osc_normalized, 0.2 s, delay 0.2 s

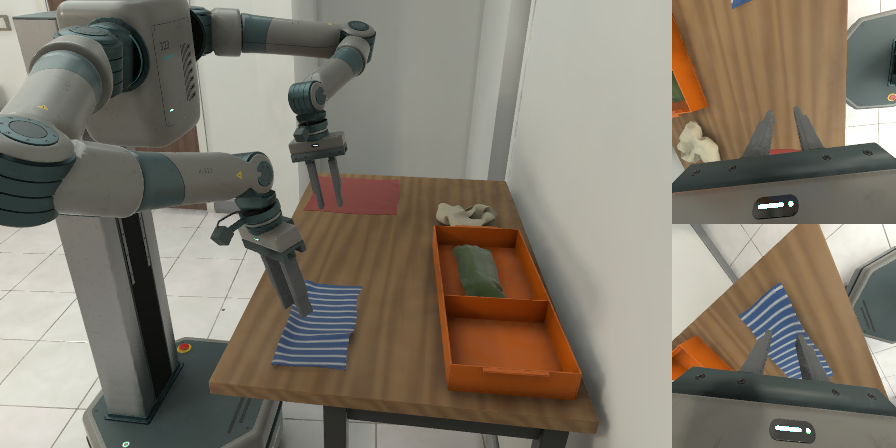R 454 -359 72, 27 2 -96, -73 65 -19, 44. L 457 40 96, 20 -5 -98, -98 0 -20, 36. Base. Camera 639 -1117 625, -13 88 -45, 99 14 -1

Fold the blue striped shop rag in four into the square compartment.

[0.024, 0.033, -0.007, 0.035, 0.057, -0.160, 0.31, 0.035, 0.258, 0.001, 0.000, 0.064, 0.011, 0.43, 0.000, 0.000, 0.000]
